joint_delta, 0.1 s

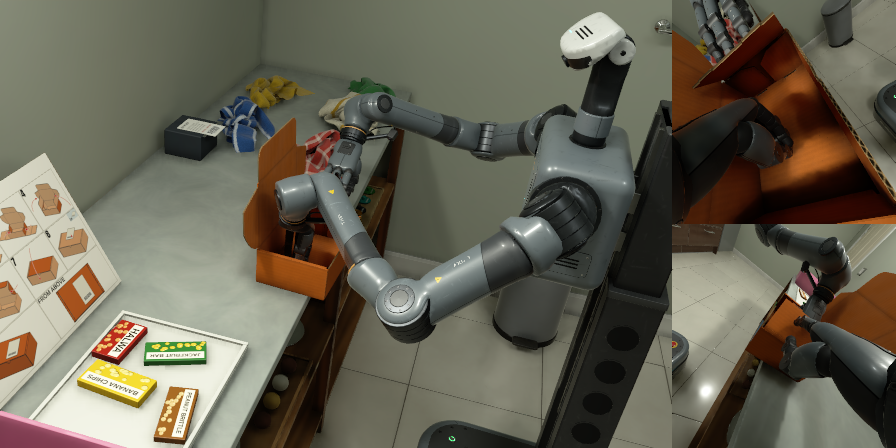R joints 32 51 -23 106 96 -78 -46, 538 -147 884, 0 14 -99, 6 99 14, 52, tips 35 81 90, 33 142 96, 6 157 95, -22 144 96. L joints 43 37 -40 97 70 -80 -30, 567 72 818, -2 16 -99, -16 97 16, 0, tips 16 -41 123, 24 -52 123, 6 -50 124, -13 -51 121. Torso joints 584. Base. Camera 192 1368 1723, 20 -84 -51, -95 -29 11

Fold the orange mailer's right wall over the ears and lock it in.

R504498497496498499501501t500500500i500501499m500499503r500501500 L497500496494498502494501t500498499i500497502m500500500r500500500 B500500500
